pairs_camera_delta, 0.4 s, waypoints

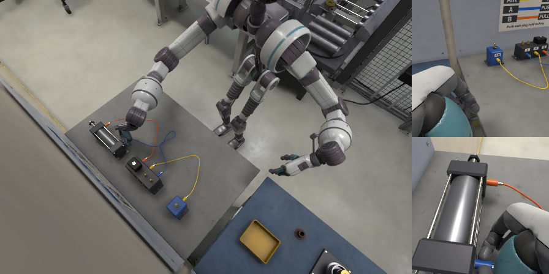R -456 39 1318, -12 85 51, -59 -48 65, 0, tips 21 44 132, 27 70 136, 9 56 78. L 357 137 1147, -40 5 92, 71 -61 34, 50, tips 21 -10 153, 22 -106 154, 8 -55 93. Base. Camera 2110, 5 -44 -90

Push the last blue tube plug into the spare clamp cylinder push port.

R: position x=-2 y=+1 z=+0 rotation rx=+0.1 ry=+0.2 rz=+0.0 thumb thumb_x=+4 thumb_y=+13 thumb_z=-6 index index_x=+3 index_y=-13 index_z=-8 middle middle_x=+0 middle_y=+0 middle_z=+0 | L: position x=-2 y=+2 z=+0 rotation rx=+0.1 ry=+0.1 rz=+0.0 grip=+1 thumb thumb_x=+0 thumb_y=+0 thumb_z=+0 index index_x=-1 index_y=+0 index_z=+0 middle middle_x=+0 middle_y=+0 middle_z=+0 | base forward=+0 left=+0 turn_left=+0.0
